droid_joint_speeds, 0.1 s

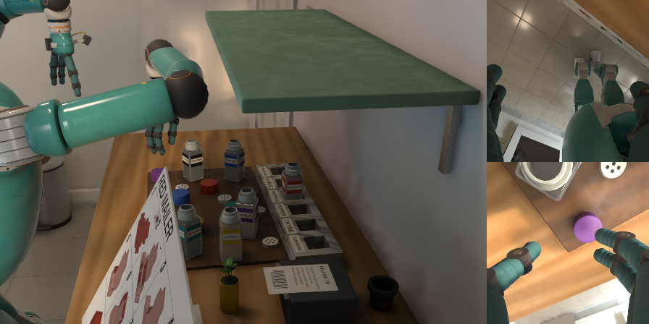R joints 113 54 -72 104 -78 93 43, 463 -86 101, -1 -1 -100, -85 -53 1, 55, tips 0 -37 146, 12 35 147, -12 35 147. L joints 132 85 -72 130 -53 97 -13, 323 197 218, 0 0 -100, 0 -100 0, 126, tips 0 75 145, 12 -74 147, -12 -74 147. Torso joints 425. Base. Camera -169 -1260 617, 55 73 -40, 80 -60 0

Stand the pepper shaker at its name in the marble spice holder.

[-0.01, 0.02, 0.00, 0.00, 0.00, -0.01, -0.02, 0.56, 0.000, 0.000, 0.000, 0.000, 0.000, 0.000, 0.000, 0.000, 0.000, 0.01, -0.04, -0.01, -0.02, 0.00, 0.00, 0.02, 0.00, 0.000, 0.000, 0.000, 0.000, 0.000, 0.000, 0.000, 0.000, 0.000, 0.000, 0.073, 0.044, 0.00]
